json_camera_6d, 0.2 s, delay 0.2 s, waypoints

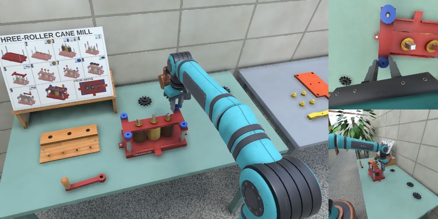R 53 -14 1038, -4 70 72, -83 37 -40, 29. Camera 869, 4 -69 -72
{"arm": {"position": [0.053, -0.014, 1.038], "rotation": [0.550, 0.612, -0.568, -0.834, 0.374, -0.405], "gripper": 0.029}}

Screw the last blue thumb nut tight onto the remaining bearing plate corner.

{"arm": {"position": [0.053, -0.014, 1.037], "rotation": [-0.126, 0.709, -0.694, -0.991, -0.116, 0.062], "gripper": 0.022}}
